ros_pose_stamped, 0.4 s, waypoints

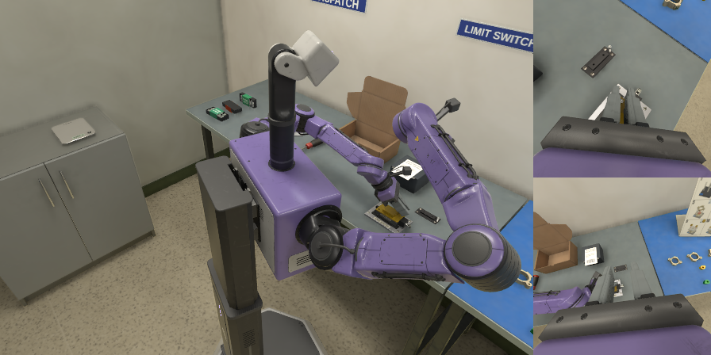R 463 -116 388, 75 17 -64, 23 -97 0, 31. L 511 -19 59, 49 -46 -74, -69 -73 0, 13. Base. Camera -270 -679 942, 30 72 -62, 92 -39 -2
right_pose: {position: {x: 0.4625, y: -0.1159, z: 0.3880}, orientation: {x: -0.900, y: -0.105, z: -0.421, w: 0.047}}
right_gripper: {position: 0.0314}
left_pose: {position: {x: 0.5114, y: -0.0191, z: 0.0585}, orientation: {x: 0.868, y: -0.345, z: 0.334, w: 0.131}}
left_gripper: {position: 0.0127}
base: {forward: 0.0000, left: 0.0000, turn_left: 0.000}

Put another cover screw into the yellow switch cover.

right_pose: {position: {x: 0.4623, y: -0.1159, z: 0.3881}, orientation: {x: -0.900, y: -0.105, z: -0.421, w: 0.047}}
left_pose: {position: {x: 0.5200, y: -0.0233, z: 0.0839}, orientation: {x: 0.870, y: -0.337, z: 0.335, w: 0.128}}
